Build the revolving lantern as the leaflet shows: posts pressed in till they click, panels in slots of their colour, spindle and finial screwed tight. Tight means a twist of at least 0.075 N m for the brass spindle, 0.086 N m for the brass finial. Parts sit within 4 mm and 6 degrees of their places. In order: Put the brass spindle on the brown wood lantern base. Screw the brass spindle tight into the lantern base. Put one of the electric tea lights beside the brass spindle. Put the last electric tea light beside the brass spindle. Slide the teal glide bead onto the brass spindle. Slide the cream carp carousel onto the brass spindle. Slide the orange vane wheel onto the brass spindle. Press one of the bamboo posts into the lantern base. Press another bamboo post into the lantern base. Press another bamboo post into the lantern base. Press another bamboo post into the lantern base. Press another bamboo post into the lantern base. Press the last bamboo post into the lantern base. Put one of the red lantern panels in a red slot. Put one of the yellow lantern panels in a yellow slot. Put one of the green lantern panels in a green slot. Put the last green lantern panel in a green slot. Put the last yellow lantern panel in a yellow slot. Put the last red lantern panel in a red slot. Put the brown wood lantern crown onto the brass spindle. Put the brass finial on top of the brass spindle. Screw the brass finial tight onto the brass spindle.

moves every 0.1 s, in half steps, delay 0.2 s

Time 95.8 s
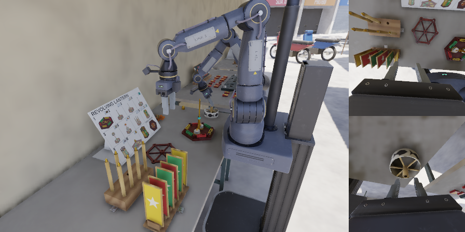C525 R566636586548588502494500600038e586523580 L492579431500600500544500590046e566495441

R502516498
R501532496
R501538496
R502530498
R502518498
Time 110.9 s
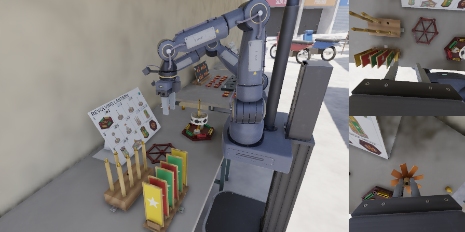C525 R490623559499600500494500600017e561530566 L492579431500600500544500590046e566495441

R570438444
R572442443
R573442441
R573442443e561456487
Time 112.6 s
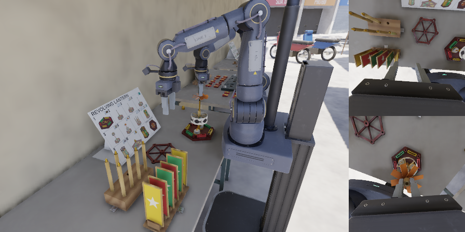C525 R535595522500600500494500600017e598502555 L492579431500600500544500590046e566495441

R503508503
R500510502
R500510500
R502510500
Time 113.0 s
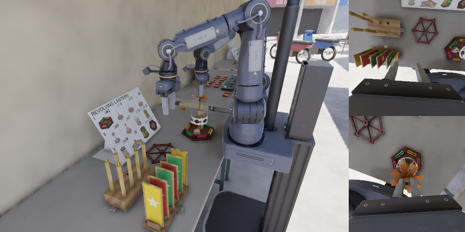C525 R535597523500600500494500600017e597503555 L492579431500600500544500590046e566495441

R502510500
R502508500
hold
hold
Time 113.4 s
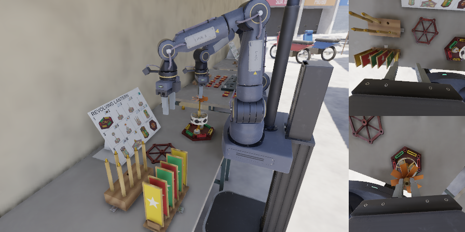C525 R535599523500600500494500600017e596503555 L492579431500600500544500590046e566495441

R502520500
R502542500
R502554502
R502556500
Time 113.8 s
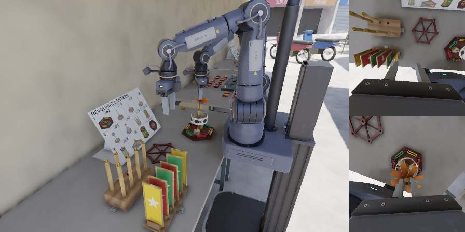C525 R535604523500600500494500600017e593504556 L492579431500600500544500590046e566495441

R504552499
R502542500
R502524500
hold
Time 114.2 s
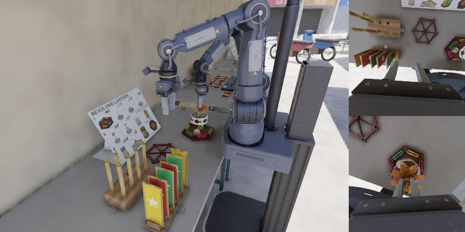C525 R535614523500600500494500600017e587506556 L492579431500600500544500590046e566495441

hold
R502498500500500500511
hold
hold
hold
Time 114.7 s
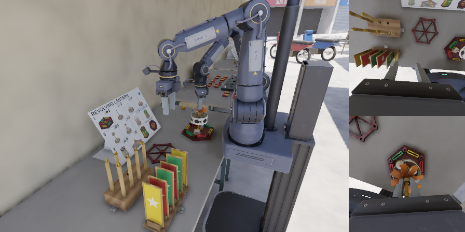C525 R535616523500600500494500600017e585507556 L492579431500600500544500590046e566495441

hold
hold
R502476500 L489512494500500500486
R504448501 L471526490
R505424505500502502500 L456540485
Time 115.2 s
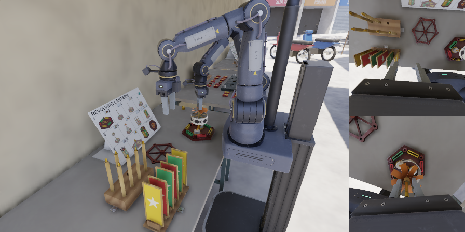C525 R535616523500600500494500600028e585507556 L492579431500600500544500590046e566495441

R509412514500508500500 L445550481e425514502
R524422542500518500500 L436556479e413522521
R540438571500528500500 L432560480e408530528
R550454587500528500500 L436558481e413534525
